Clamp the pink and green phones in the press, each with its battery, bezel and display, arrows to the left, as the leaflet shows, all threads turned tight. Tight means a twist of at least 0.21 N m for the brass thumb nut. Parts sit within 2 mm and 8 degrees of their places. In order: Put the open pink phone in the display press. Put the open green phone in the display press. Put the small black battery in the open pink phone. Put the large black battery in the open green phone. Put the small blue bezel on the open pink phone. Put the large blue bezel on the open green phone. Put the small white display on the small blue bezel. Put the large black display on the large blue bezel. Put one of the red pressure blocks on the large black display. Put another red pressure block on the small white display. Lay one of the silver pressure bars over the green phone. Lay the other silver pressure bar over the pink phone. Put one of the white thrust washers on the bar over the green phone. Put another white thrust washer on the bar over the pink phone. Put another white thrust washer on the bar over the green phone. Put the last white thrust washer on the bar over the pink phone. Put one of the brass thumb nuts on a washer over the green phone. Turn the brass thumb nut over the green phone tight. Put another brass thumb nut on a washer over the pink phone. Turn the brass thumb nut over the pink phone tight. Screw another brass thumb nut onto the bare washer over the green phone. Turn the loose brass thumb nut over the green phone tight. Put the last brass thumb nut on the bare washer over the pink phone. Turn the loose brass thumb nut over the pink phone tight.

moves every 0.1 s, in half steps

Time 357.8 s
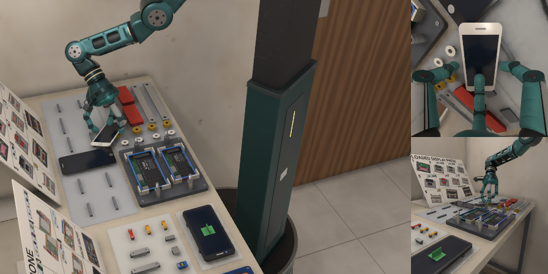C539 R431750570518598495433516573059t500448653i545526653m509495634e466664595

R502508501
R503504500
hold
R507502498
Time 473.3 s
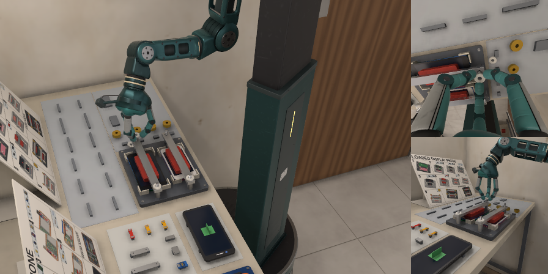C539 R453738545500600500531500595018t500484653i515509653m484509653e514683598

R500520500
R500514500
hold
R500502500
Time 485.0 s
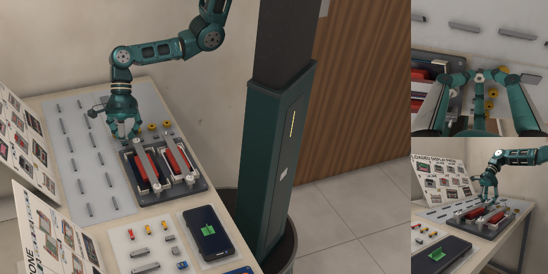C539 R443748554499600500497500600018t500483652i515508653m484509652e504681596

hold
hold
hold
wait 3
R512484501
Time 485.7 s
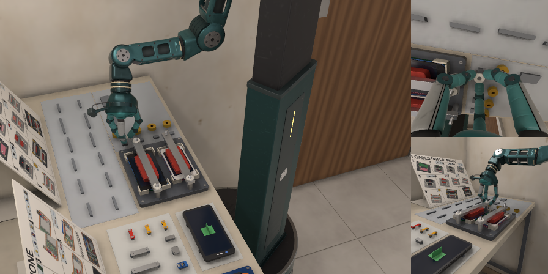C539 R443747554500600500497500600018t500483652i515508653m484509652e504681596

R527466500
R563450500
R596444499
R616462499
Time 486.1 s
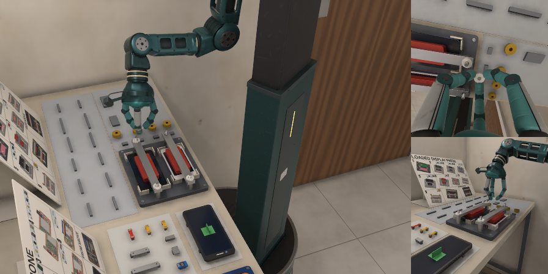C539 R458737554499600500497500600018t500483652i515508653m484509652e515683600

R614486498
R587498501
R553500500500500497500
R523502500
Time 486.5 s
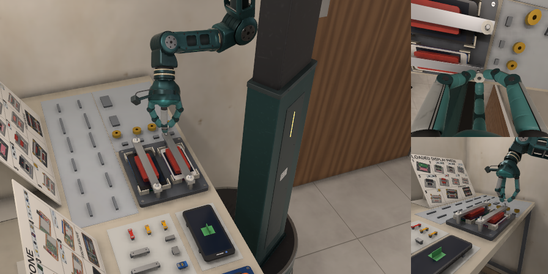C539 R475736554500600500497500600018t500483652i515508653m484509652e528682608

R506502499
hold
hold
hold
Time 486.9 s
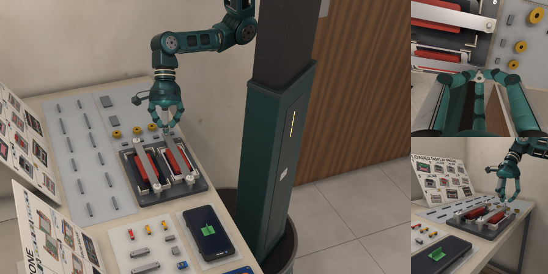C539 R475736554500600500497500600018t500483652i515508653m484509652e529682609

hold
hold
R500504500
R500510500
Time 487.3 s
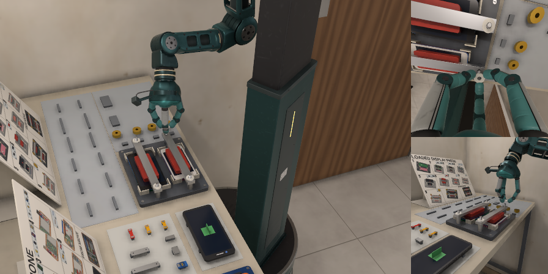C539 R475737554500600500497500600018t500483652i515508653m484509652e528682609

R502516501
R502522501
R502520501
R500512500
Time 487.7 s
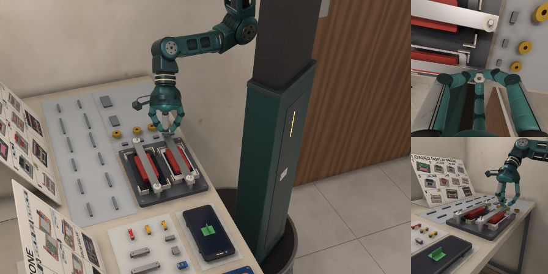C539 R475741554500600500497500600018t500483652i515508653m484509652e529682609

R500506500
hold
hold
Rt500501499i498499499
Rt500501500i499499500m501500500
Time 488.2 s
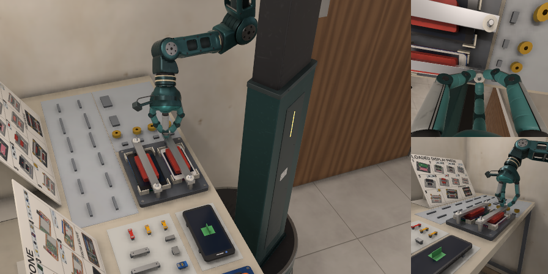C539 R475741554500600500497500600018t500483652i515508652m484509652e529682609

Rt500499500i501500500m499500500
Rm499501500
Rt500498500i502501500m498501500
Rt500497500i503502500m498501500
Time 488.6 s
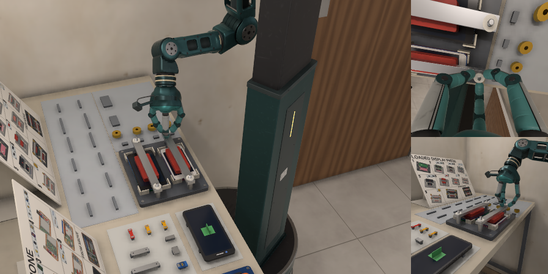C539 R475741554500600500497500600020t500481652i515509652m483510652e529682609

Rt500495500i504503500m496502500
Rm498501500
Rt500496500
hold
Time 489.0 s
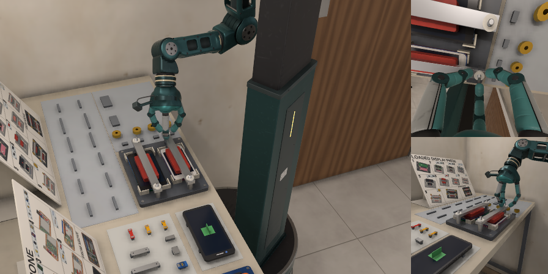C539 R475741554500600500497500600029t500477652i519511652m480511652e529682609

hold
hold
R500478510t500497501i503502500m498501500
R498462526t500494501i505503500m496502500
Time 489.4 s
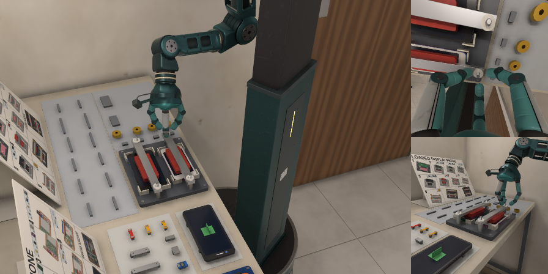C539 R475738555500600500497500600032t500474653i521512652m480512652e529682609

R497476558t500496500
R495504586t500499500m497502500
R495536596
R495556589t500501500
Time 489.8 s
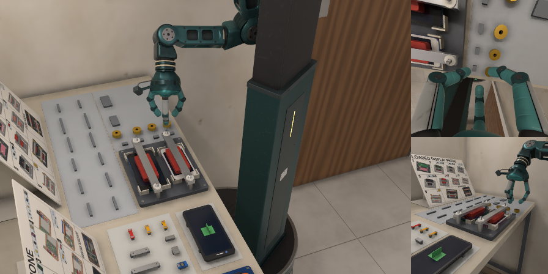C539 R474741573500600499497501600039t500472653i524514652m476514652e536681608

R496552559
R497534528
R498516509
hold
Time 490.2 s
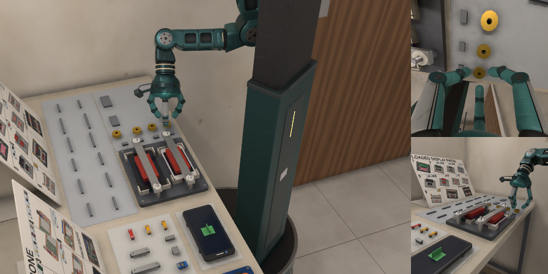C539 R473747578500600500497500600039t500472653i524514652m476514652e538681605

hold
hold
hold
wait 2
R500504500
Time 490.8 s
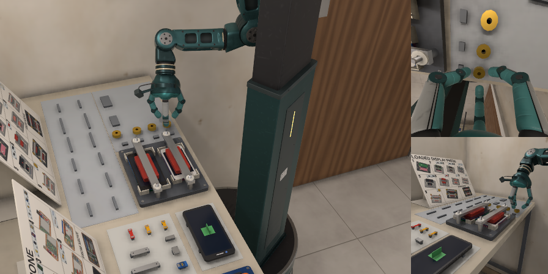C539 R474747578500600500497500600039t500472653i524514652m476514652e538681605

R502510501
R502520501
R502528501
R500524500
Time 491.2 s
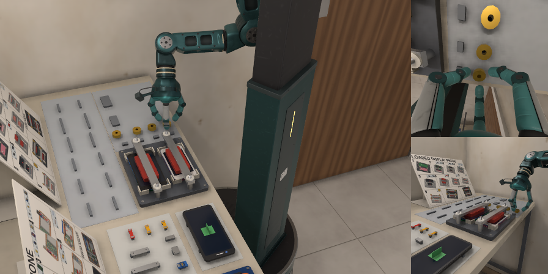C539 R474751579500600500497500600039t500472653i524514652m476514652e537681605

R500514500
R500506500
hold
hold
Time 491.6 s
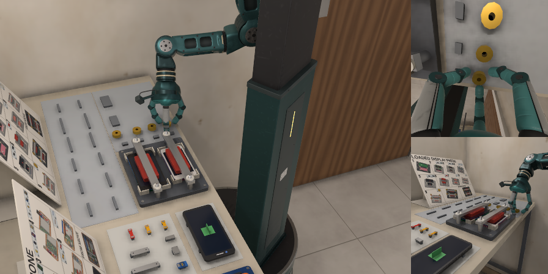C539 R474753579500600500497500600039t500472653i524514652m476514652e537681605

Rt500503500i498499500m502499500
Rt500505500i496498500m504497500
Rt500505500
Rt500505500i496498500m504497500
Rt500505500i496498500m504497500
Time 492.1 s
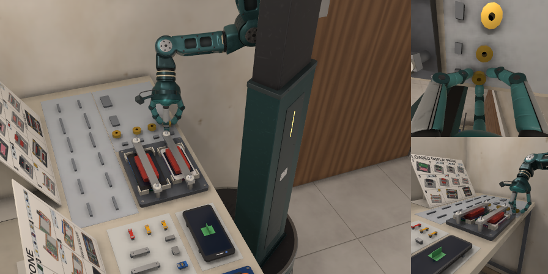C539 R474753579500600500497500600029t500478653i521512652m480512653e537681605

Rt500505500i496498500m504497500
Rt500506500i496498500m505497500
Rt500502499i498499499m503499499
Rt500506497i493496496m508496496
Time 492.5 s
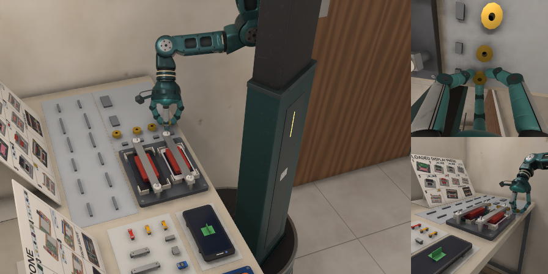C539 R474753579500600500497500600024t500481653i518511653m482510653e537681605

Rt500510494i487493493m513493492
Rt500512494i486492493m514492492
Rt500511495
Rm512493494
Ri488493494
hold
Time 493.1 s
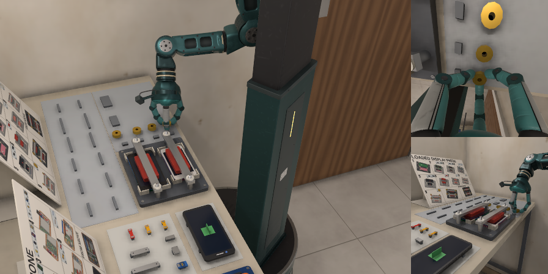C539 R474753579500600500497500600021t500481652i517510652m484509652e537681605

R500498500
R500490500
R501478498
R500454490500496500500
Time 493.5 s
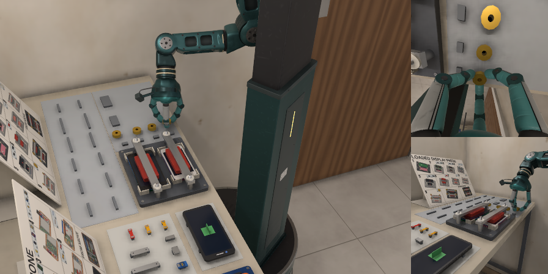C539 R474749578500600500497500600021t500481652i517510652m484509652e538681605

R500430477500492500500
R499418444500482500500
R498424413500472500500
R496444389500466500500
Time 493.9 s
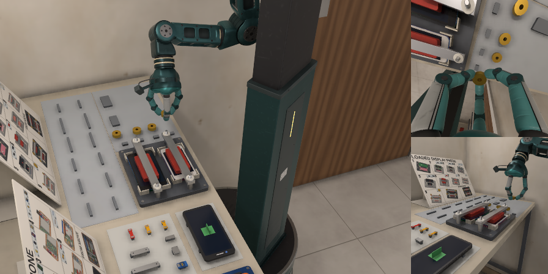C539 R474733565499600500481499598021t500481652i517510652m484509652e533682607

R496468379498464499500
R497486375498462499500
R498496376500462497500
R498500376498462499500
